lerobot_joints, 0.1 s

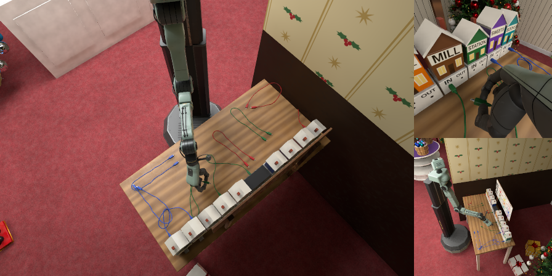R joints -5 10 82 5 -55 40, 656 115 65, 6 48 -88, 89 -42 -17, 0, tips 22 42 128, 28 68 131, 8 54 76, -13 52 67. Torso joints 788. Base. Camera 978 176 1485, -38 -3 -92, 1 100 -4
{"j1.pos": -5.3, "j2.pos": 9.6, "j3.pos": 81.8, "j4.pos": 5.2, "j5.pos": -55.1, "j6.pos": 40.0, "grip.pos": 0, "thumb_x.pos": 21.6, "thumb_y.pos": 42.3, "thumb_z.pos": 127.8, "index_x.pos": 28.3, "index_y.pos": 67.9, "index_z.pos": 130.8, "middle_x.pos": 8.1, "middle_y.pos": 53.9, "middle_z.pos": 76.2, "ring_x.pos": -13.4, "ring_y.pos": 52.2, "ring_z.pos": 66.9, "t1.pos": 788.3, "forward.pos": 0.0, "left.pos": 0.0, "turn_left.pos": 0.0}

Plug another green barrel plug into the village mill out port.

{"j1.pos": -9.1, "j2.pos": 11.4, "j3.pos": 79.0, "j4.pos": -5.8, "j5.pos": -55.7, "j6.pos": 59.8, "grip.pos": 0, "thumb_x.pos": 24.4, "thumb_y.pos": 58.0, "thumb_z.pos": 119.3, "index_x.pos": 27.4, "index_y.pos": 52.2, "index_z.pos": 121.1, "middle_x.pos": 8.1, "middle_y.pos": 53.1, "middle_z.pos": 76.7, "ring_x.pos": -13.4, "ring_y.pos": 52.2, "ring_z.pos": 66.9, "t1.pos": 788.3, "forward.pos": -0.1, "left.pos": 0.0, "turn_left.pos": 0.0}
